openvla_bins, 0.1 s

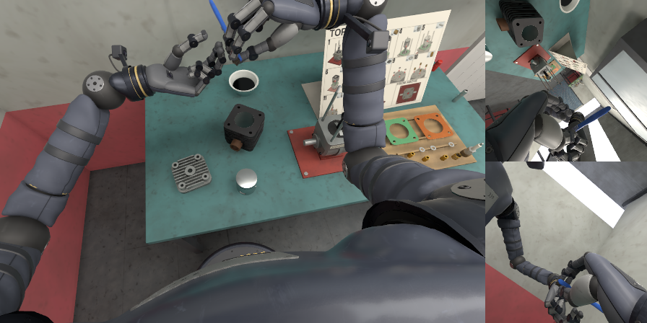R -6 -181 383, -74 47 48, -62 -19 -76, 6, tips 15 37 124, 24 58 125, 6 59 125, -10 43 56, -22 42 51. L -63 -223 439, 74 -47 -48, -62 -19 -76, 26, tips 15 -26 124, 23 -67 126, 6 -68 125, -10 -40 66, -21 -39 60. Base. Head -16 63. Camera 687, 0 -45 -89

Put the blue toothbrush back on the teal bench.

128 128 128 128 128 128 0 128 128 128 128 128 128 128 128 128 128 128 128 128 128 128 130 127 126 128 126 125 69 128 128 128 128 128 128 128 128 128 128 128 128 128 128 128 128 128 128 128 128
